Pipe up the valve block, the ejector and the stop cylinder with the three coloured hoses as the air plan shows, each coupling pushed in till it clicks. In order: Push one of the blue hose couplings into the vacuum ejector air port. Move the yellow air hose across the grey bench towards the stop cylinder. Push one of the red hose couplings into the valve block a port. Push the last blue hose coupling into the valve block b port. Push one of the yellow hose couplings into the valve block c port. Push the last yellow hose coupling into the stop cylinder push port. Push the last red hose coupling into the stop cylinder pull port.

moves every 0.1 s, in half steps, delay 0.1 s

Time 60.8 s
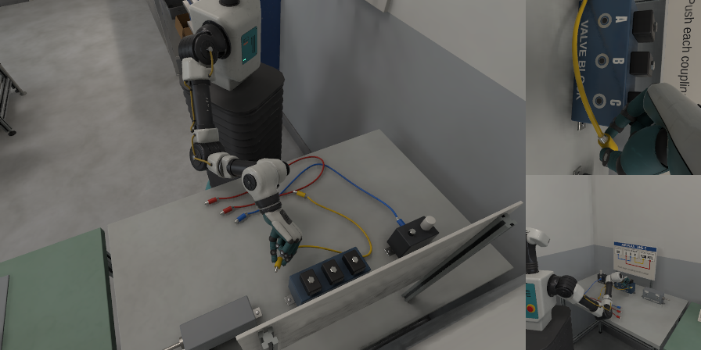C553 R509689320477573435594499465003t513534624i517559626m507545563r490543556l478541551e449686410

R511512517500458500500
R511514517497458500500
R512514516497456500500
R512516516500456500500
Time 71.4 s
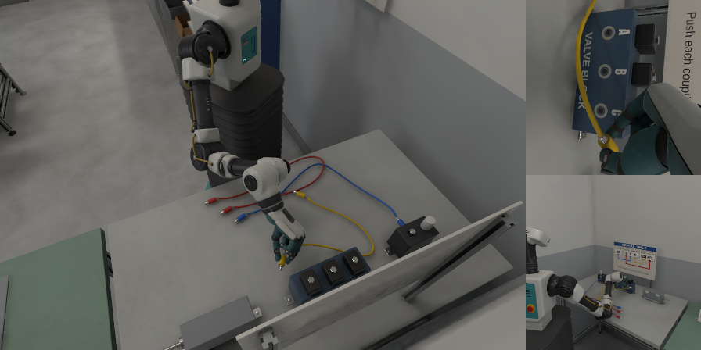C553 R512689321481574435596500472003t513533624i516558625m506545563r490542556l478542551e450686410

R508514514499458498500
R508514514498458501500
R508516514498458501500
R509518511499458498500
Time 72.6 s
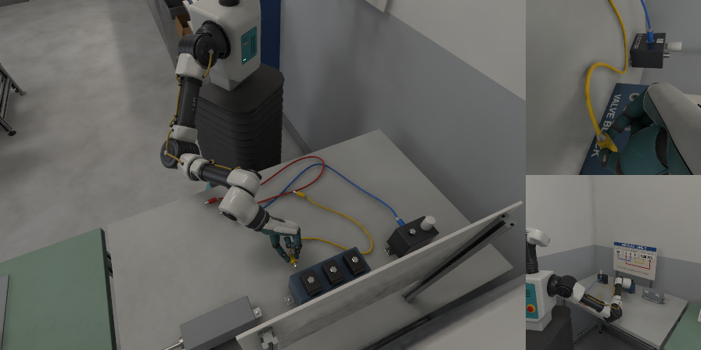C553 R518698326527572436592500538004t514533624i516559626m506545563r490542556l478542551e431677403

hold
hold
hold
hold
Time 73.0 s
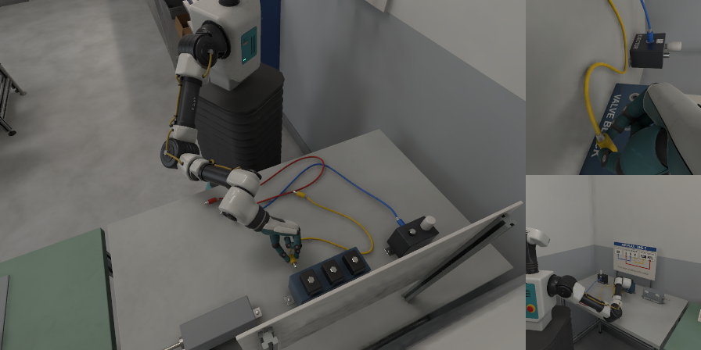C553 R518698326527572436592500538004t515533624i516559626m506545563r490542556l478542551e431677403

hold
hold
Rt501504499i501495498m500500501l501499501
Rt501503500i501497499r500500501
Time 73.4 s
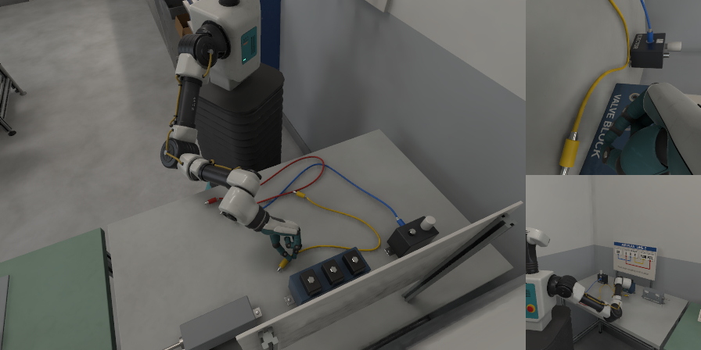C553 R518698326527572436592500538000t515539622i517552624m506545563r490542556l478542551e431677403

Rt500498502i500501502m500499511r500498510l501497508
R499496498501496502500t499499502
R503496488508488504500t499501501i499499501
R505494481512482506500t500504501i500497500l500500502
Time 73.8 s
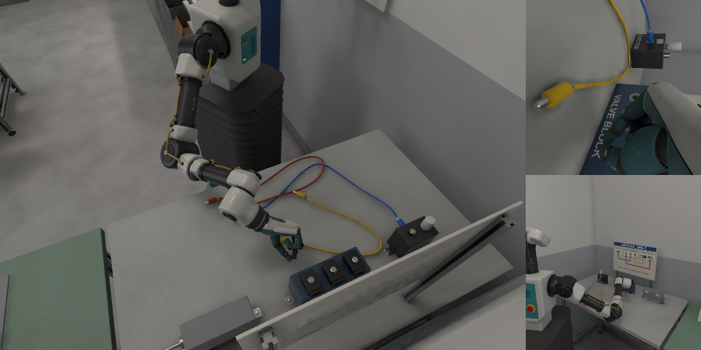C553 R518698325527572436592500539000t515538624i517553626m506544572r490540564l479539557e432677403

R508494484511482504500t500505500m500500501
R505494491507488502500t501503499i501496499
Rt501510496i502489496m500500498r500500498l500500499
R500494503503498500500t502516493i503482493m500500497r500500497l501500497
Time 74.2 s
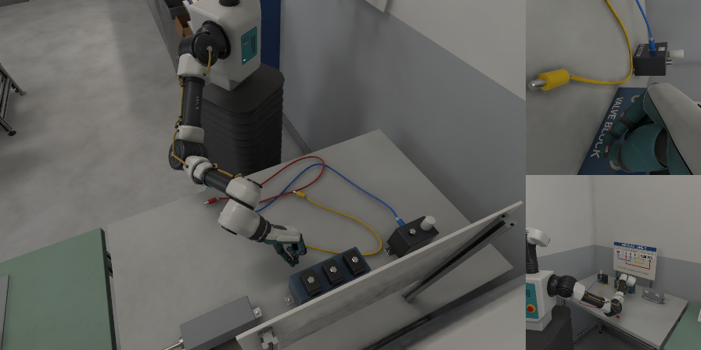C553 R519698322532577445587499549000t515540625i517552626m506544574r490540566l479539559e440673399

R498496504t502518493i503482492m500500497
R500496503500500500500m500500497r500500497l501501497
Rm500500497l500500498
R505494504498510501500t502512495i501489495m500500499l500500499
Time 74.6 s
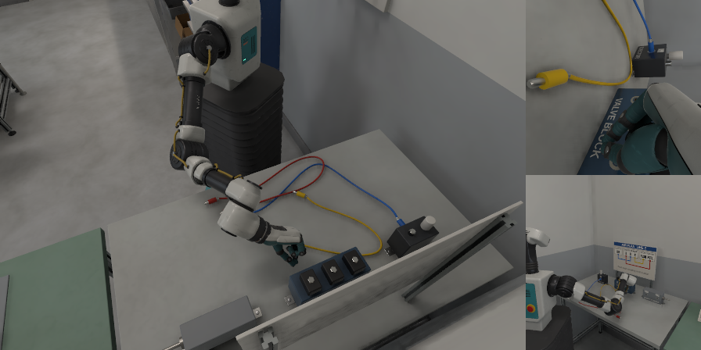C553 R519698322532578446587499550000t514541624i517550625m506544571r490540563l479539556e440673398

R511490501500524503500t501498499i499503499m500500502r500500502l500500502
R516488505500540503500t501487500i498518501m500500505l500500502
R521486507498552501500t501485501i498517501
R519486511498558497500i499514501m500500502r500500502l500500502
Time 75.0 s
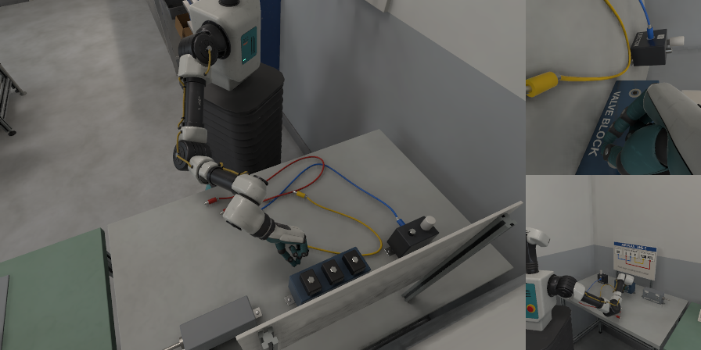C553 R521697322522578442593500536000t515538623i516555625m506544572r490540563l479539557e443676401

R517488512498562497500m500500501r500500502
R514492515499562498500l500500502
R512494516497562500500t500499500
R509494518497562500500
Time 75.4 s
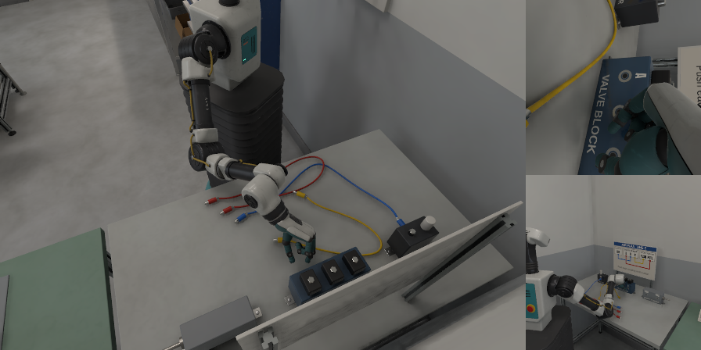C553 R523696323498578438600499495015t515526625i515568626m506544574r490540566l479539559e453685409

R506496521497564500500
R506494524497562500500
R506496524497562500500
R505496526497564500500
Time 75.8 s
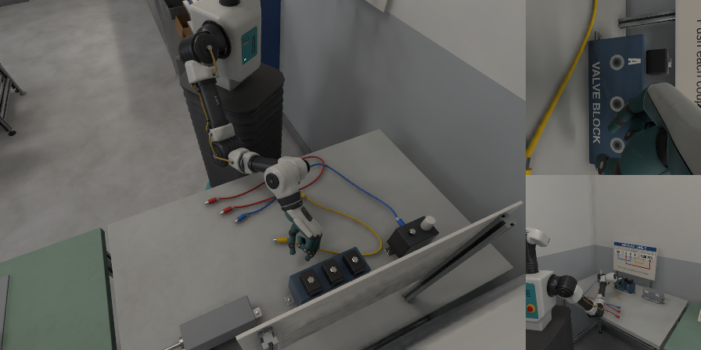C553 R524696326476578442591498459016t515526625i515568626m506544575r490540566l479539559e468690419

R505498526498564501500
R505496529498562501500
R505496529498562501500
R503496530497562502500
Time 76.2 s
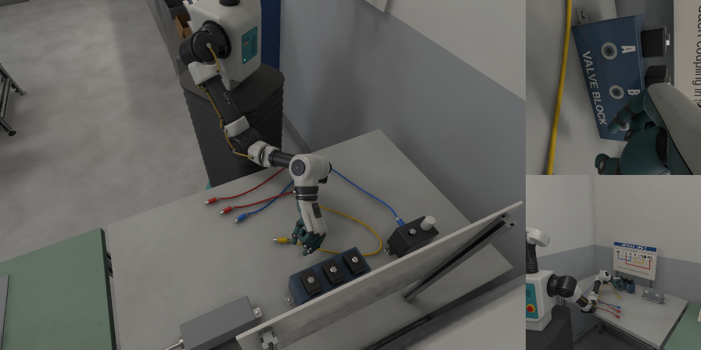C553 R524695332452578459561496421016t515526625i515568626m506544575r490540566l479539559e483687425

R503496530497562502500
R503498530498556501500
R502498526498550501500
R500498523498540501500
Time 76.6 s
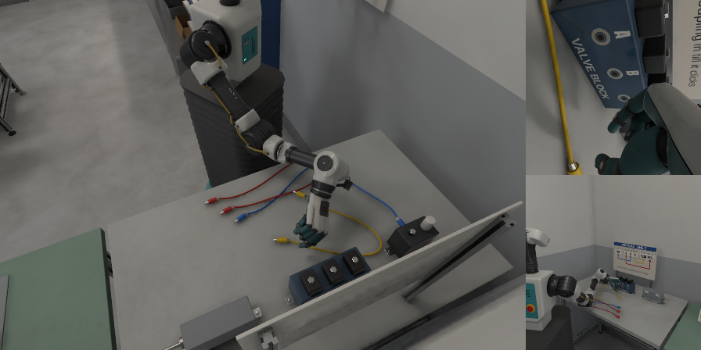C553 R524696339438577482523495403016t515526625i515568626m506544575r490540566l479539559e494680425

R499496518497528500500
R500496513499516498500
R501496507500506500500
R500496503
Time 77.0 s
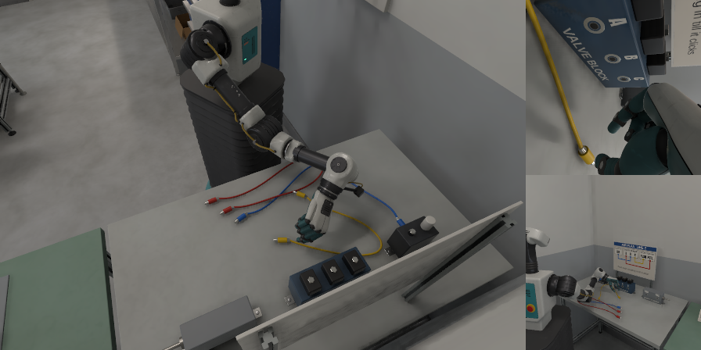C553 R524696343436577495501494400016t515526625i515568626m506544575r490540566l479539559e499675424

hold
hold
R481510502
R463524501
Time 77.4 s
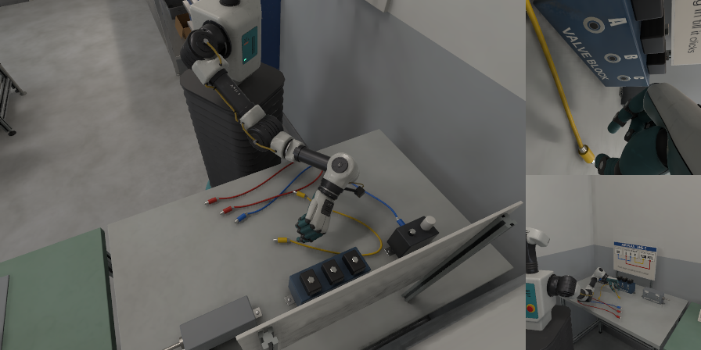C553 R524696343436576495501494400016t515526625i515568626m506544575r490540566l479539559e499675424

R452534500501498502500
R453532498
R467532500
R484530502
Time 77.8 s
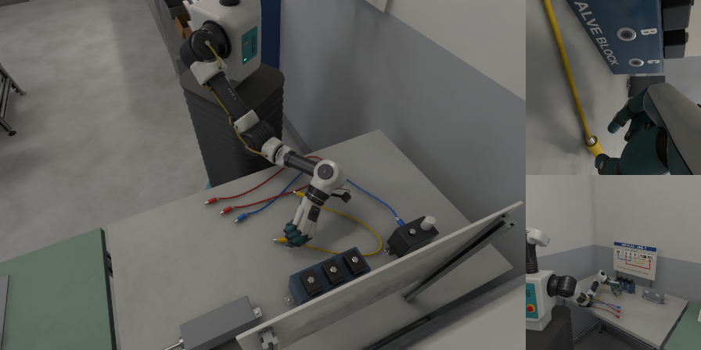C553 R515703342435576495502495400016t515526625i515568626m506544575r490540566l479539559e492682425

R494524502
R497518502
R497508502
R497506502502500499500
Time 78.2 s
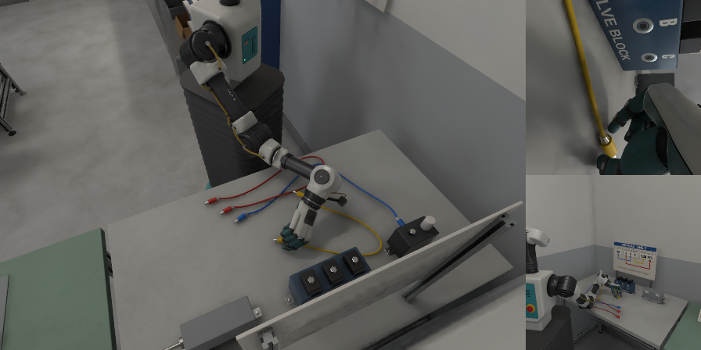C553 R514708342435576495502494400015t513526624i515568626m506544575r490540566l479539559e490684426

hold
Rt503505500i500493499
Ri500494500
Ri500494500
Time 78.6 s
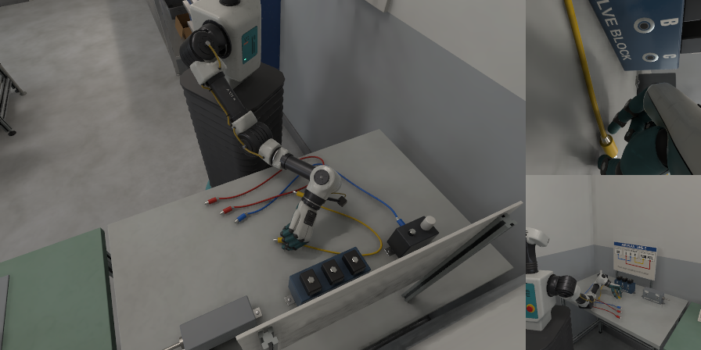C553 R514708342436576495501495400013t512527624i515566626m506544575r490540566l479539559e490683425

Rt503505500i501494500
R498500504t503505500i501493499
R499494506i501492499
R499484506t502505500i501492499
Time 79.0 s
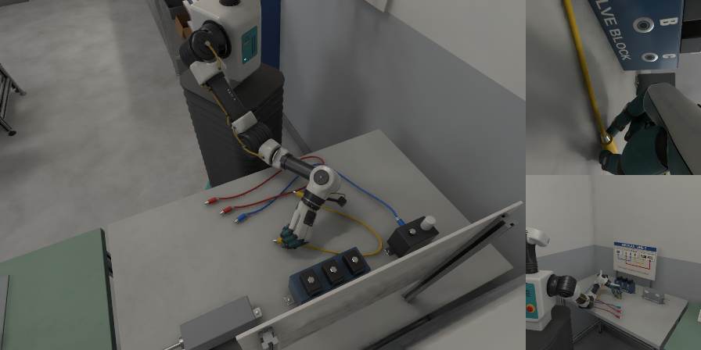C553 R514708342436576495501495400006t513532624i515561626m506544575r490540566l479539559e490684425

R500470503t502503499i501496499
R500458503t501510497i501491497m500500497r500500498l500500498
R500456503t501511496r500500497l501500497
R500464503t501509497i501493497m500500497
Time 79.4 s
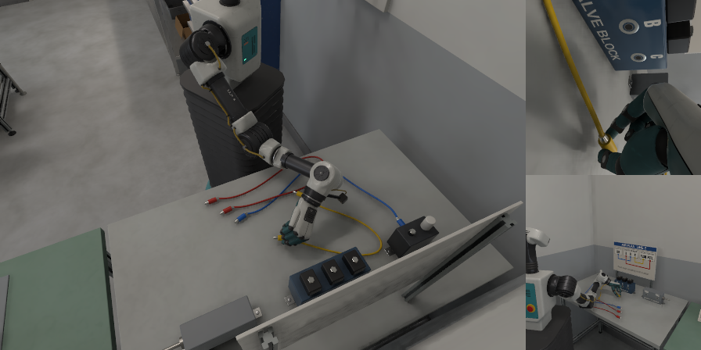C553 R514702342436576495501495400004t514532624i516559626m506544573r490540565l479539558e490683425

R500480503t501508498m500500497r500500497l501501497
Rm500500497r500500497
Rm500500497l500500498
R500496503i501493498m500500497r500500497l500500498
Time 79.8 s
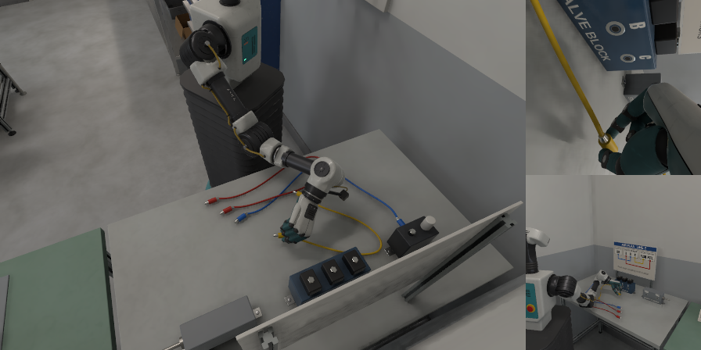C553 R514699342436576495501495400004t514532624i516559625m506544569r490540561l479540555e491682424

R500494503500498500500
R500490503500490500500m500500497r499501498l500501498
R502486503498480501500
R502480503498470501500m500500497r500501498
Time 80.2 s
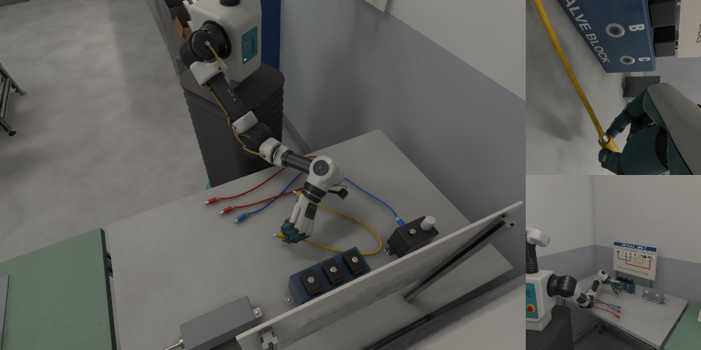C553 R514698342436576493506495400004t514533624i516559625m507544566r490541559l479540553e491683425

R505474504498462501500
R504474502500458500500
R504478502500458503500i501491498r499501499l500501499
R503484500500458503500t500508498
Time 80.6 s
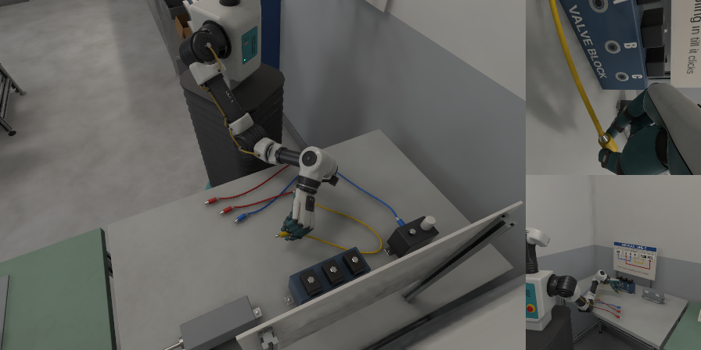C553 R515694341440576476532495405004t514533624i516559625m507544564r490541557l479541552e486688428

R502488499500458503500t501510497i502489497m500501499r499501499
R500492497498458501500t500507498i501492497
R501494494500456500500t501508498
R502496493500456500500
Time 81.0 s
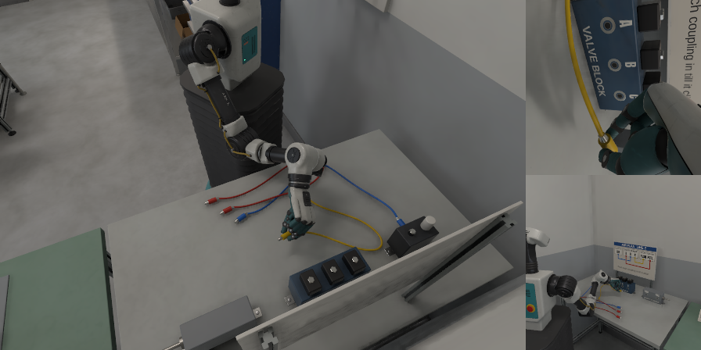C553 R516693340448575458559496419005t514533624i516559626m507545563r489542556l478542551e479692429

R501494489498456501500
R501496489500458503500t501510497i502490497r500501500
R500496487500458503500t500508497i501492497
R502496486500458500500t501510497i502490497
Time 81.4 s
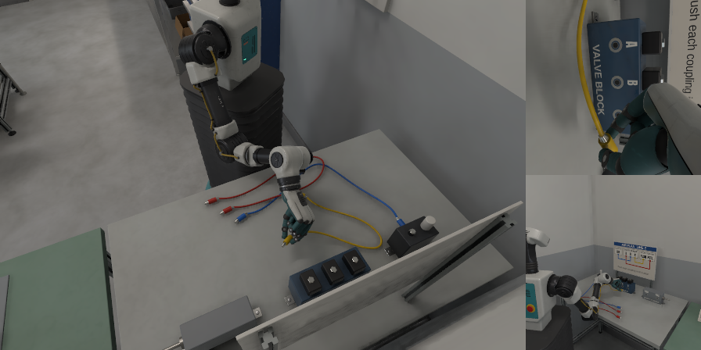C553 R517693337462574444581497441004t514533624i516559626m507545563r490543556l478542551e469695427

R502498486500456500500t501511497i502488496
R502496483498456501500t501513496i502486495
R501496484500456503500t501515495i502485494
R501496484498456501500t501516495i503483494r500500499
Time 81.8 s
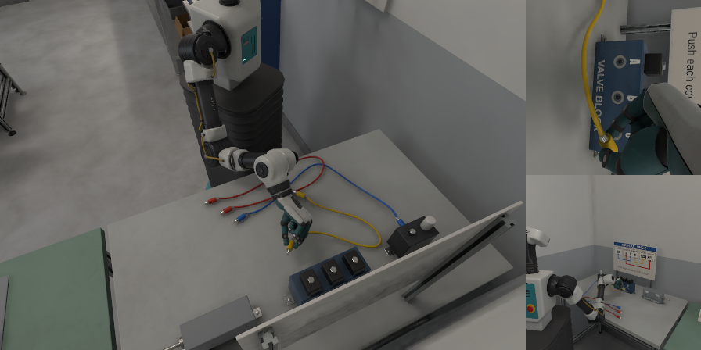C553 R518693332480573435595498468004t514533624i516559625m507545563r490543556l478542551e457693420

R501498484500456500500
R498502484498456501500
R496504485498456501500
R495508486500456500500
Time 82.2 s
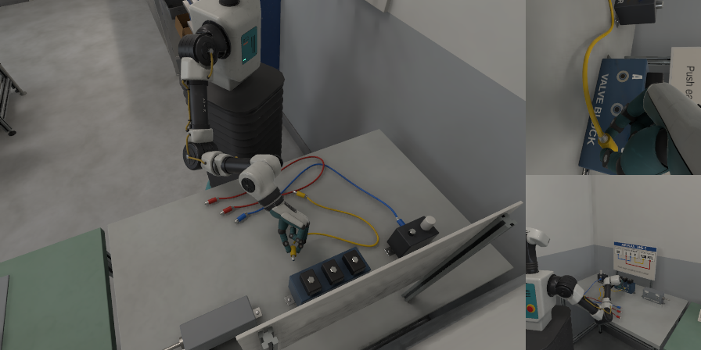C553 R519693329499572431600499499003t513534624i517559626m507545563r490543556l478542551e444688412

R494508489500458500500
R491512492500462500500
R491514495500466500500
R492512496500472500500
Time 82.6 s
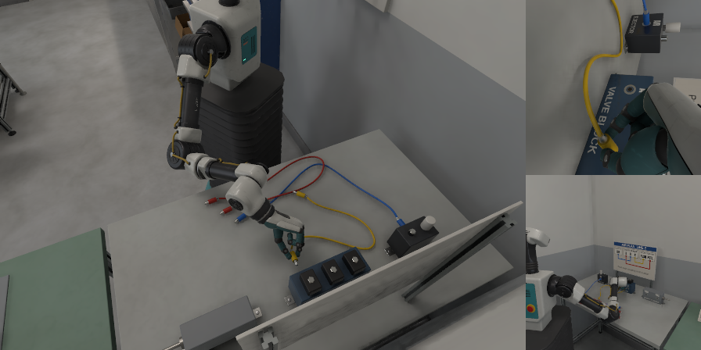C553 R518696326518572433596500526003t512534624i517558626m507545563r490543556l478542551e434681406

R494506499499480498500t503513496i501486495
Rt503511497i501488496
Rt503506499i500493498
hold
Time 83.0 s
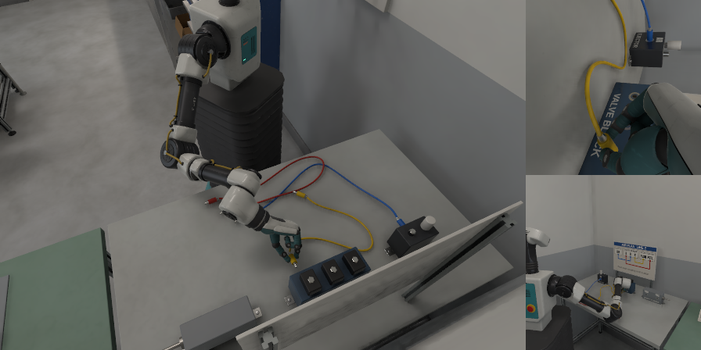C553 R518698326527571435593500537004t513533624i516559626m507545563r490543556l478542551e431677404

hold
Rt500507498i501492497r500500501
hold
hold
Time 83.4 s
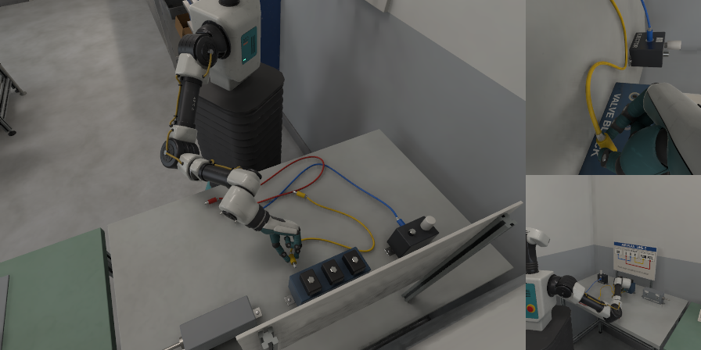C553 R518698326526571435593499537004t515533624i516559626m507545563r490543556l478542551e431677404

hold
hold
hold
hold
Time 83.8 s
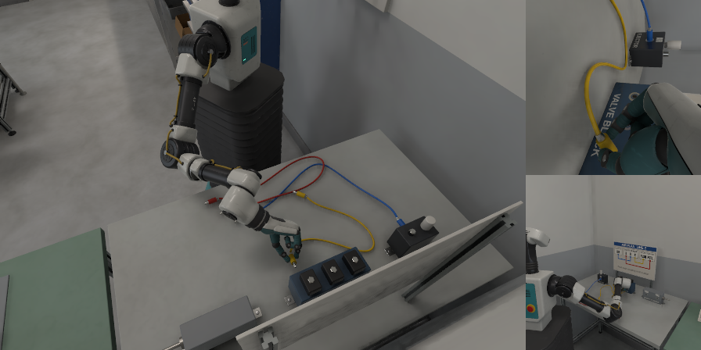C553 R518698326526572435593499537004t514533624i516559625m507545563r490543557l478542551e431677404

hold
hold
R503498490505488504500t502504499i501496499
R505496481512478506500t501499502i500502502m499498511r500498509l501497508
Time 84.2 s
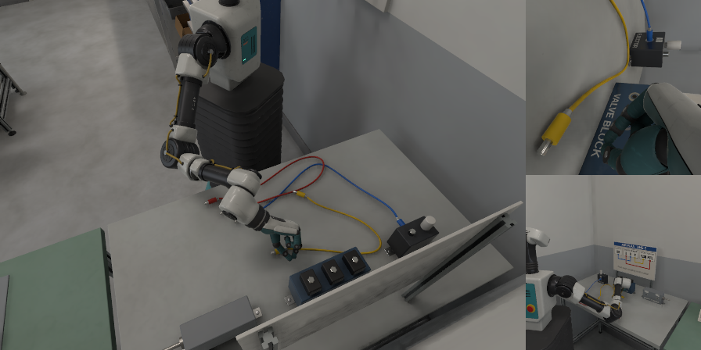C553 R518698326527572436593500538000t514539623i517552623m507545563r490543557l478542551e431677404

R508494481514478505500
R504494489510484503500t500501502i499501502
Rt500504500i500497500
R500494503t500503500i500497500
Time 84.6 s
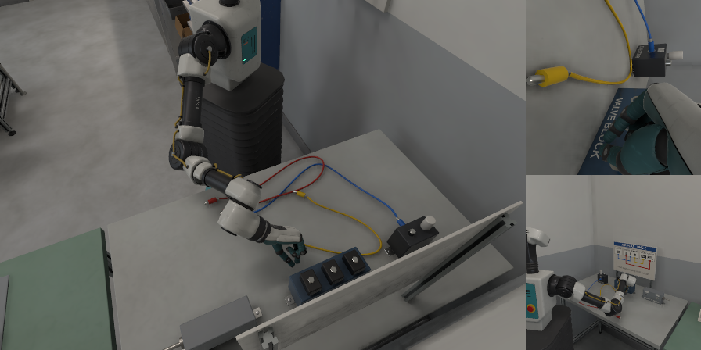C553 R519698322533577446587499550000t515539625i516554626m506543574r490541565l479539559e439673399

Rt500509497i501492497m500500499
Rt501515495i502486495m501500497r500500497l500500498
Rt502519492i503482492l501500497
Rt502518493m500500497r500500497 B501503497
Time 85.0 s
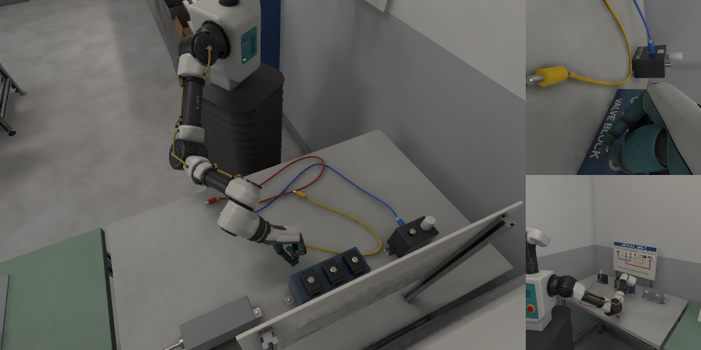C553 R519698322533577446586499550000t515541624i517552625m506543573r490541565l479539559e440673399

Rm500500497r500500497l501501497 B505512490
Rm500500497 B510524480
Rm500500497r500500497l500500498 B514537469
Rm500500497r500501497l500500498 B518546461
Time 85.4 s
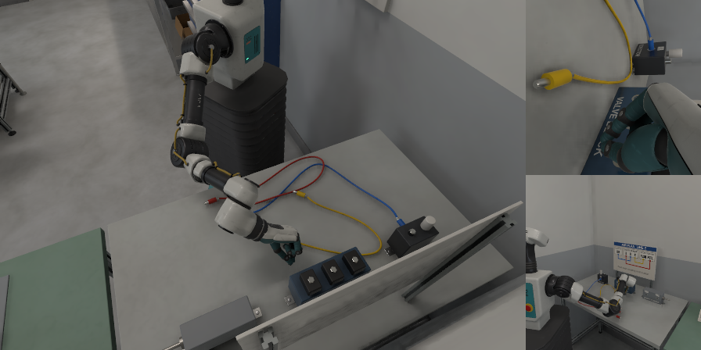C553 R517698324530577444589498546000t515543624i520551625m506543568r490541561l479540555e441673403

Rm500500497l500500498 B522553455
Rm500500497r500501497l500501498 B524556452
B524556451
Rm500501498r500501498l500501499 B523554453
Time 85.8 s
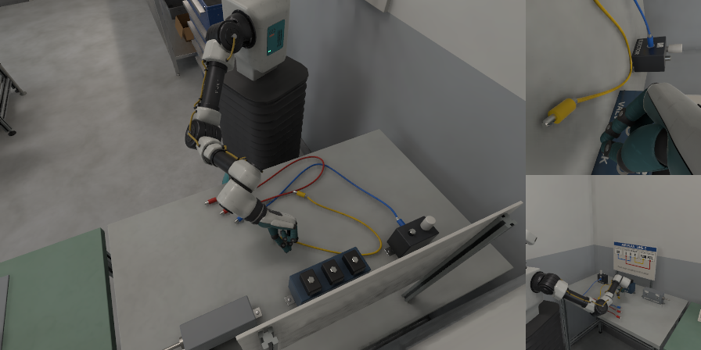C553 R515698332522577440594499534000t515543624i520551625m506543565r490542557l479540552e449673419

Rl500501499 B520549458
Rm500501499r500501499l500501499 B516539466
Rl500501499 B511529475
B506516486
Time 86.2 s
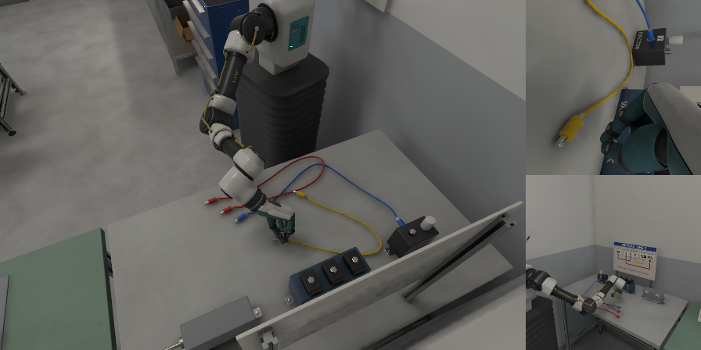C553 R513698339515577438597499522000t515543624i520551625m506545563r490543556l478541551e457673434

hold
hold
hold
hold
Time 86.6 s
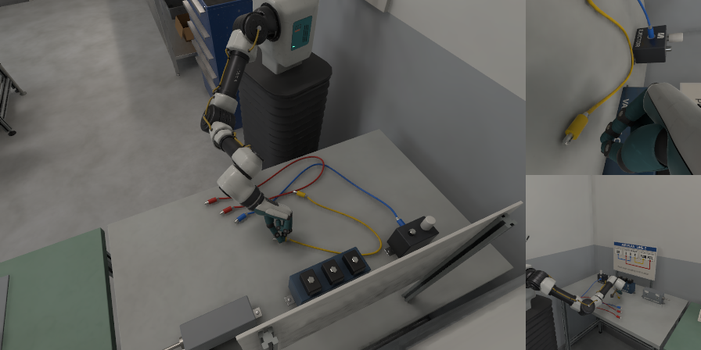C553 R511698339514577438598498521000t515543624i520551625m506545563r490543556l478542551e459673436

hold
hold
hold
hold
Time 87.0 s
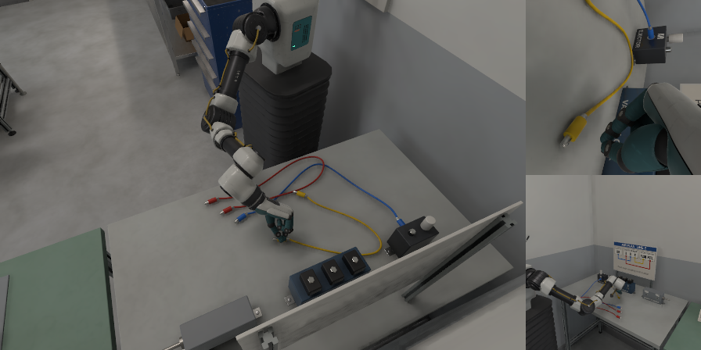C553 R512698339514577438598499521000t515543624i520551625m506545563r490543556l478542551e459673436

hold
hold
hold
R510492503500512500500t502514494i500485493l500500501
